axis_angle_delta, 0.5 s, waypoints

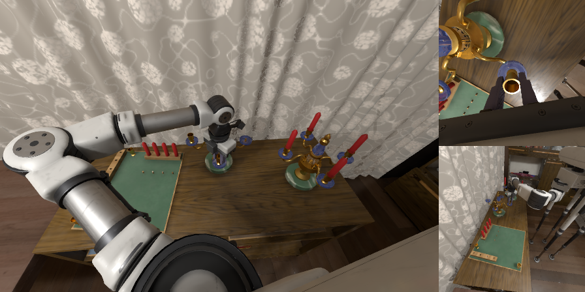R 614 -135 968, 5 -1 -100, -88 -48 -4, 26. Base. Camera 246 -23 1444, 66 -20 -73, -29 -96 0

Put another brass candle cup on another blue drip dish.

position: 0.0 0.0 -0.1; gripper: 4.2
